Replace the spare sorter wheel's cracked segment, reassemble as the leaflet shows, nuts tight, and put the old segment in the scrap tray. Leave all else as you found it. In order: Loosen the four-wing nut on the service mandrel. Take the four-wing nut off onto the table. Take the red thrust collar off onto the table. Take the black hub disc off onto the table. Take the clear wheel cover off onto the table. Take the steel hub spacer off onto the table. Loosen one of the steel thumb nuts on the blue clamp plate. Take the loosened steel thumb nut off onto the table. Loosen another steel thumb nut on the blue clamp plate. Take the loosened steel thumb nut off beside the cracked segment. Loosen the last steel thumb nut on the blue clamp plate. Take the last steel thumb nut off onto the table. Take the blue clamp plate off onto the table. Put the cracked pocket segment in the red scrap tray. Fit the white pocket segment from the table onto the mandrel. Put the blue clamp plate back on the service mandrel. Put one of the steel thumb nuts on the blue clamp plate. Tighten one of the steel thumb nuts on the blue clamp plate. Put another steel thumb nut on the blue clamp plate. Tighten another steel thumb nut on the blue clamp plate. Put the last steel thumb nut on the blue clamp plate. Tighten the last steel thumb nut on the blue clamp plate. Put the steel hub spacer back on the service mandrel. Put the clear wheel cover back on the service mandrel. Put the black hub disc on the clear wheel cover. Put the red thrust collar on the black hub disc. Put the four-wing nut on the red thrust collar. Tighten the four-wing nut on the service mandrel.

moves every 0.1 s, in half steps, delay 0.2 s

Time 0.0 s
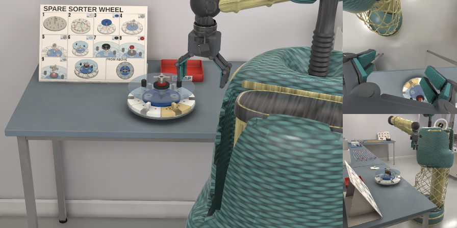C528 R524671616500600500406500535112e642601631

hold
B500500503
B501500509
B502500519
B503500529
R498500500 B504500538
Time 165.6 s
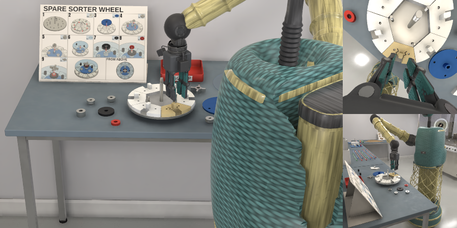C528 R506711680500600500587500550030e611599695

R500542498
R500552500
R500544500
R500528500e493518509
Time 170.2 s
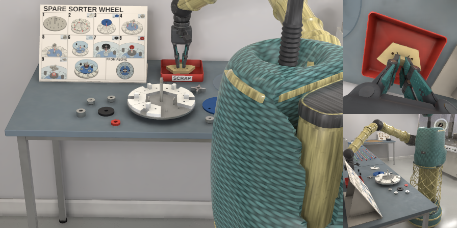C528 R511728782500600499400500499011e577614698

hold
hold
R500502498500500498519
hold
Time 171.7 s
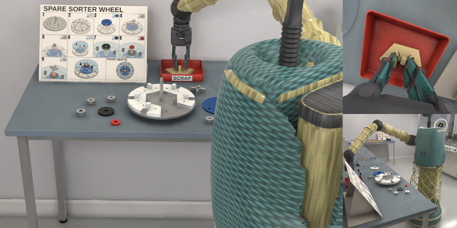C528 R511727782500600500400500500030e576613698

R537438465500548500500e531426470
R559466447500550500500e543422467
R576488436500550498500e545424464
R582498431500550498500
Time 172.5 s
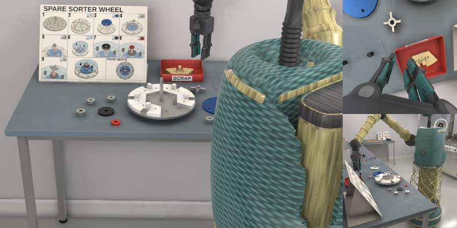C528 R532710763499600501420499560030e590583683

R580498426500550498500e526446452
R582498429500550500500e518448449
R582500429498550500500e512452451
R580498426498550498500e510454451
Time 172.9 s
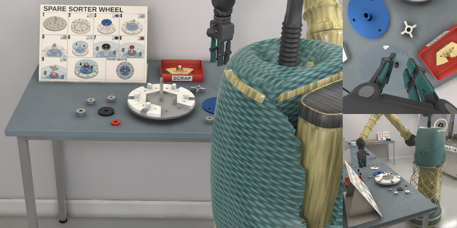C528 R550710748500600501448499585030e596570673

R580498426498550498500
R580498428500548498500
R582500429500548498500
R580498428498548498500e512466455
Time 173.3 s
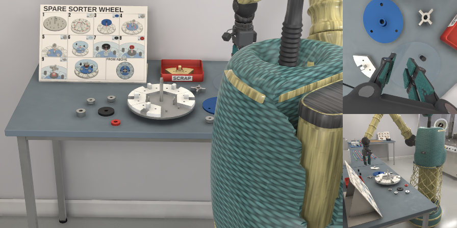C528 R567710733499600500483500599030e599560662

R580498428498550500500
R580500430500550500500
R572506436500548498500
R548530454498544498500
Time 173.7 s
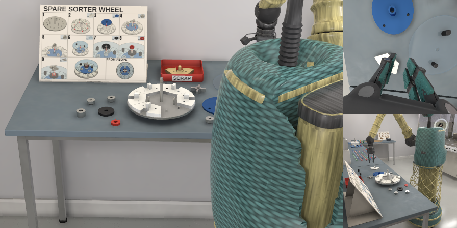C528 R585710717499600500520500598030e602552652

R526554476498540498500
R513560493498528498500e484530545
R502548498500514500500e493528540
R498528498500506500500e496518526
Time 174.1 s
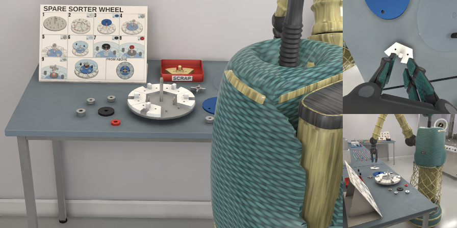C528 R596716707500600500551500586030e600552651

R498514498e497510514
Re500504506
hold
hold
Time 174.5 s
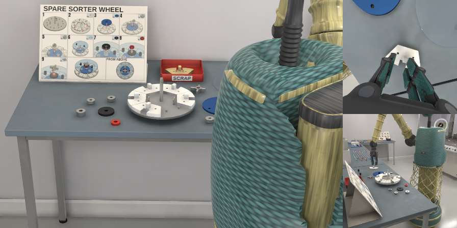C528 R597723707500600500558500582030e599556657

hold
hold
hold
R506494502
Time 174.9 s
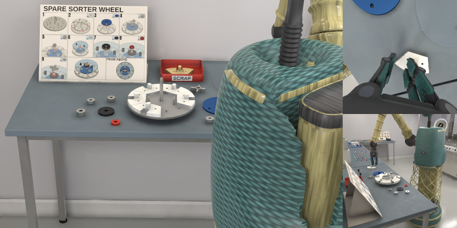C528 R596723707500600500557500582030e599556657

R513490509
R528492522
R542498532
R540502529500502500500
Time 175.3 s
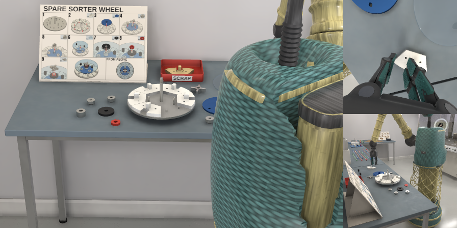C528 R599722708500600500557500582030e600556657

R528502522
R513504511
R504506502
hold
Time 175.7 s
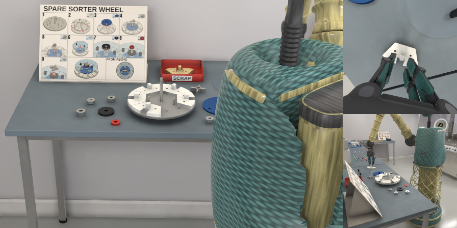C528 R606723714500600500558500582030e605558660

hold
hold
hold
hold
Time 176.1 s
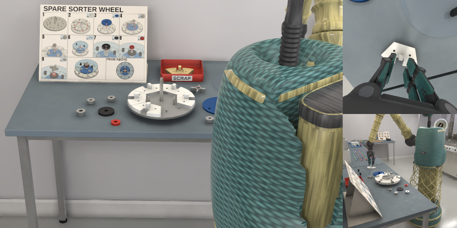C528 R606724714500600500558500582030e605558661

R500508500
R502518500
R500526500
R500528500
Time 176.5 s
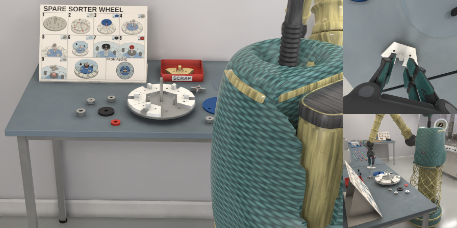C528 R606725714500600500558500582030e605559661

R500526500
R500522500
R498512500
hold
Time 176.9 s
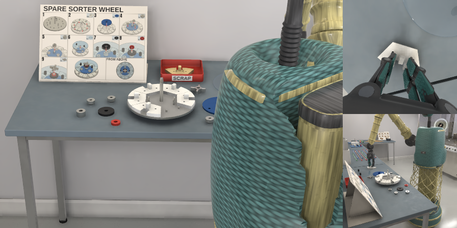C528 R607731714500600500558500581030e605562666

hold
R500498498500500500470
hold
hold
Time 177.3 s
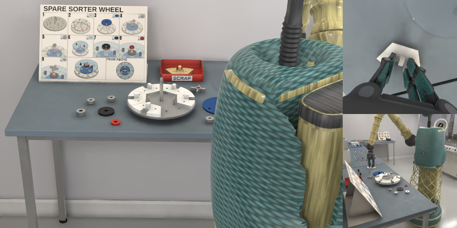C528 R606732715500600500558500582030e605564667

hold
hold
hold
hold
hold
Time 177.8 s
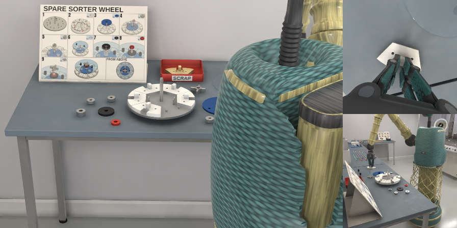C528 R606732715500600500558500581011e605564667

hold
hold
R498498500
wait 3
R500482498500494500500
R500464498500484500500
R498442500500456500500e538464457
R498424498500428500500
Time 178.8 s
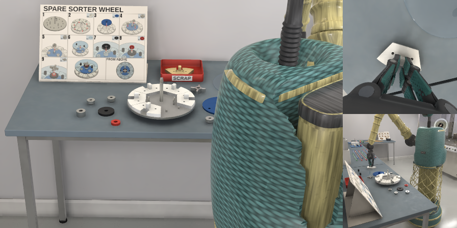C528 R606729715500600500555500583011e605563666

R502412500500410500500
R500406500500400500500
R492408497498396500500e602472432
R484416495498396500500e607486441
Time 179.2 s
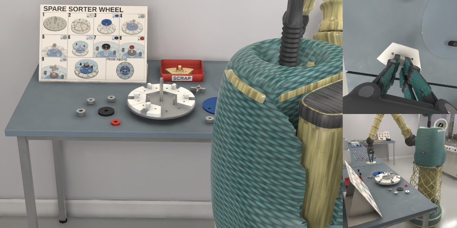C528 R606713715500600500503500600011e616554654

R471436492498398500500e578494458
R453456486498398500500e522492474
R430476478498398500500e495494490
R414488471498396500500e505504506
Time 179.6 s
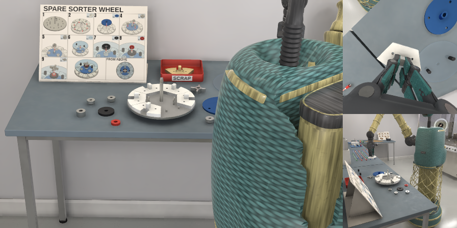C528 R602697713500600500432500573011e636550641

R410496466498396500500e524516520
R410500468500396502500e534526531
R406502468498396504500e533534539
R404500468498396502500e528538547
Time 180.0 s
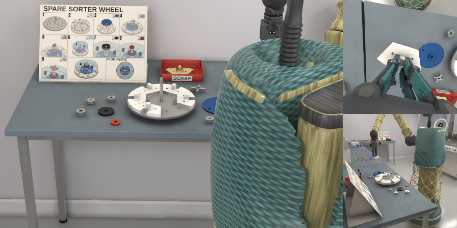C528 R584694707501600500400501504011e636550642

R404500468498396502500e522542554
R406500468498396502500e511544557
R406500468498396502500e503544560
R406500466498396502500e493546562
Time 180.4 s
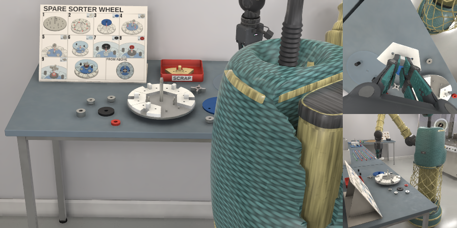C528 R564694700501600500426501432011e641557651

R404500466498396502500e483544561
R404502468498396502500e471544560
R406500468498396502500e463542557
R406500468498396502500e457542555
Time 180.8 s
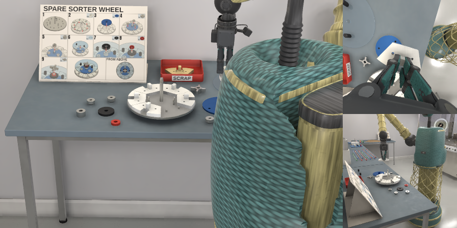C528 R544694693501600500496500400011e638566664

R406502468498396502500e450540552
R406502468498396502500e442538547
R408504468498396502500e440538545
R414510469498396502500e438542543
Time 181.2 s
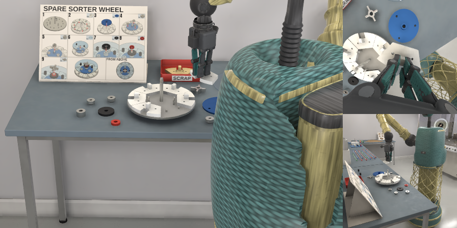C528 R524694686501600500568500426011e627574675

R432530474498394502500e446550546
R455552482498398502500e460558547
R479570492498404502500e474564546
R492578497500412502500e483564541
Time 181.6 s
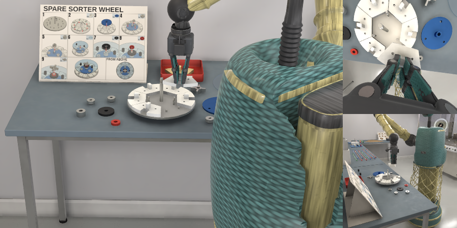C528 R507699681501600500600499496011e614583685

R498570498500440502500e487550531
R500554498500470500500e486532519
R502534498500490500500
R502518498
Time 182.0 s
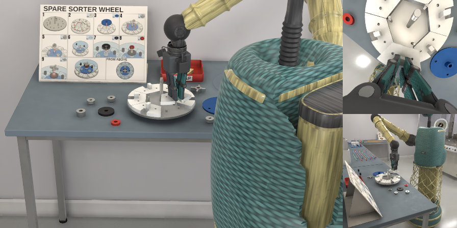C528 R505714680500600500588500548011e609596693

R502506500
hold
hold
hold
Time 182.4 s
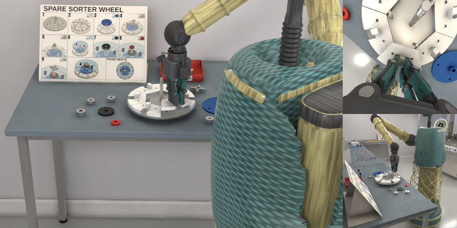C528 R506717680500600500586500550011e607598694

hold
R498508498
R498516496
R500520498
R500520498
R500518498
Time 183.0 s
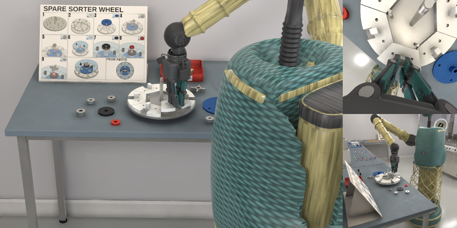C528 R506719680500600500587500550011e606599695

R500516500
R500512498
hold
hold
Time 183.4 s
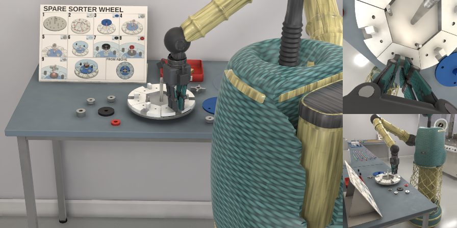C528 R506723680500600500587500550011e605600695

R500502498500500500519
hold
hold
hold
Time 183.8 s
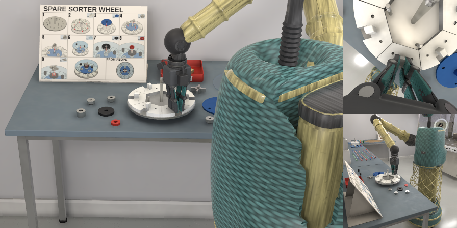C528 R506724680500600500587500550012e605600696

hold
hold
R498482500
R498460500
R500426500500508500500e529472484
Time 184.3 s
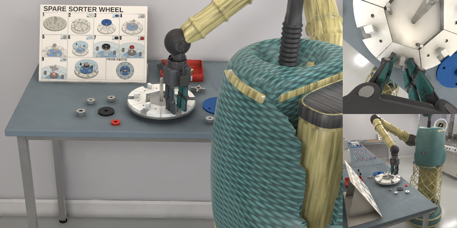C528 R506724680500600500587500550030e605600696

R504404500500518500500e538464477
R517400511500524500500e552462474
R536416525500528498509e564470475
R563446543500528498500e584488483
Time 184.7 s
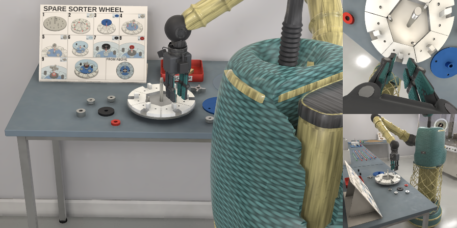C528 R506710680499600500589501545030e610594692

R584478557500528500500e597508490
R595496564500528500500e603520493
R595502564500526498500e597524490
R595502564500526498500e597528486
